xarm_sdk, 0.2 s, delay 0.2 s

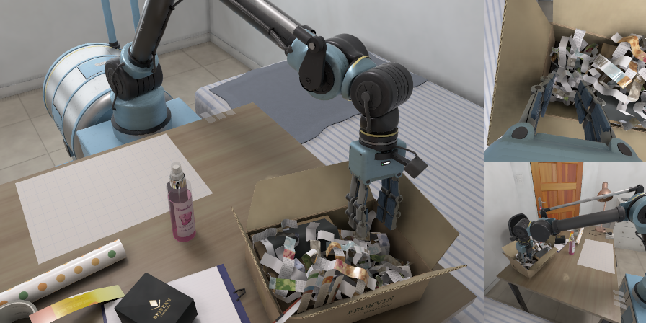R 1119 121 866, 24 -7 -97, -28 -96 0, 49. Camera 1433 -393 1468, -63 43 -64, 56 83 0
arm.set_servo_cartesian([1119.0, 120.7, 865.8, 179.9, -14.8, -16.1])
arm.set_gripper_position(345)

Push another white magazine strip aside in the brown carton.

arm.set_servo_cartesian([1116.2, 119.1, 862.9, 180.1, -18.7, -16.1])
arm.set_gripper_position(59)
